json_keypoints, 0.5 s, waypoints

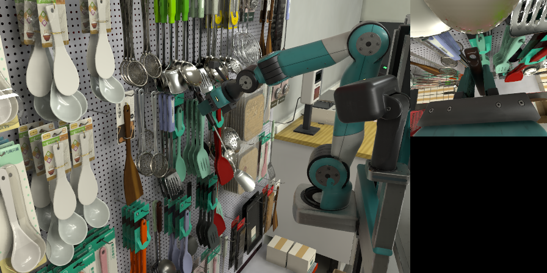R 612 -171 1376, 77 -23 -59, -29 -96 0, 20. Camera 296 912 1717, 26 -89 -36, -96 -28 0
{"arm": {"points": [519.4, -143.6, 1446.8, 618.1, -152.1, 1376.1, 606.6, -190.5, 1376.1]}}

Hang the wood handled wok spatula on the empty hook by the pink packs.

{"arm": {"points": [539.3, 10.7, 1470.0, 633.0, -6.8, 1396.3, 627.3, -25.9, 1396.3]}}
